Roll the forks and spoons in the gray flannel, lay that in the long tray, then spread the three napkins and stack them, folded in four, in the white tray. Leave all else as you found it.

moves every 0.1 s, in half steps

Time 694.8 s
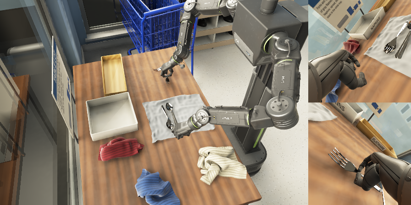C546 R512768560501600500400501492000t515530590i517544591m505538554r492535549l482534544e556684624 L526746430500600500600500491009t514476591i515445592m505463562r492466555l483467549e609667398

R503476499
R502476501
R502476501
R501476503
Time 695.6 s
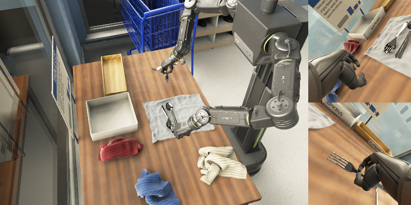C546 R512761560501600500400501492000t514530590i517543591m505538554r492535549l482534544e557681626 L526746430500600500600500491009t514476591i515445592m505463562r492466555l483467549e609667398

R502492501
hold
hold
hold
R499498491498500499500
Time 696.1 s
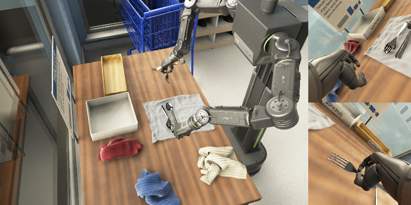C546 R512760560501600500400501492000t514530590i517543591m505538554r492535549l482534544e557680626 L526746430500600500600500491009t514476591i515445592m505463562r492466555l483467549e609667398

R499496479499500497500t502505498i500498500r500501499
R495492456497498495500
R493488437496498492500e463506458
R492486422495496490500
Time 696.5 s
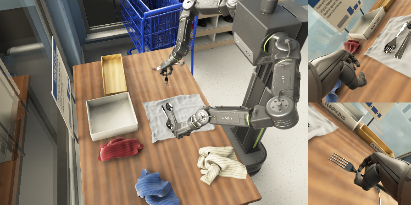C546 R511759553504600498400503491000t515531591i516544591m505538554r492536548l482534544e554682623 L526746430500600500600500491009t514476591i515445592m505463562r492466555l483467549e609668398

R490484415495496490500
R491482413496496488500
R491482413494496487500
R491484413494496487500
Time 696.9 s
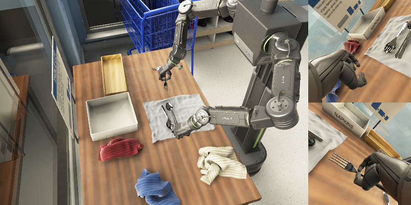C546 R510757538511599496401510489000t515531591i516544592m505538554r492536548l482534544e547683613 L526746430500600500600500491009t514476591i515445592m505463562r492466555l483467549e609668398

R491484413493496489500e463504433
R491486413495496490500e464502429
R493486411495496490500e467502428
R497490413495496490500e472506425
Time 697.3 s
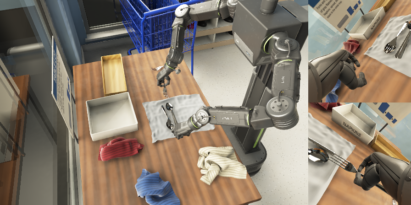C546 R508755523518598493402516486000t515531591i516544592m505538554r492536548l482534544e541684602 L526746429500600500600500491009t514476591i515445592m505463562r492466555l483467549e609668398

R501492414495498490500
R503494415497498491500
R506498418497498491500
R508500418497496491500
